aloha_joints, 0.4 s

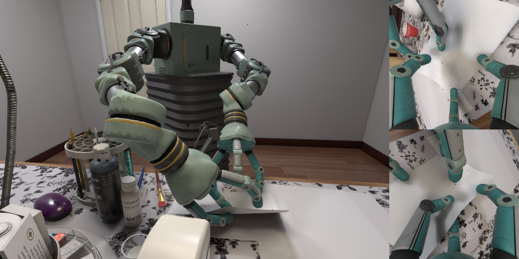R joints 68 38 -63 32 136 -89 29, 657 -361 34, 26 58 -78, 93 -36 4, 33, tips 0 -9 147, 49 28 147, -8 5 147. L joints 68 -17 -88 50 -151 48 -96, 610 -291 35, 52 -52 -68, -85 -37 -37, 99, tips 0 58 146, 50 -29 147, -50 -29 147. Torso joints 305. Camera 878 -599 302, -76 56 -32, 60 80 -2
[1.183, -0.305, -1.529, 0.869, -2.630, 0.839, -1.683, 0.70, 0.000, 0.058, 0.146, 0.050, -0.029, 0.147, -0.050, -0.029, 0.147, 1.190, 0.669, -1.106, 0.550, 2.369, -1.547, 0.500, 0.23, 0.000, -0.009, 0.147, 0.049, 0.028, 0.147, -0.008, 0.005, 0.147, 0.305]

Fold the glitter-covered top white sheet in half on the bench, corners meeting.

[1.182, -0.306, -1.530, 0.866, -2.632, 0.838, -1.683, 0.71, 0.000, 0.058, 0.146, 0.050, -0.029, 0.147, -0.051, -0.029, 0.146, 1.186, 0.679, -1.107, 0.573, 2.367, -1.541, 0.510, 0.23, 0.000, -0.009, 0.146, 0.049, 0.028, 0.146, -0.008, 0.005, 0.147, 0.305]
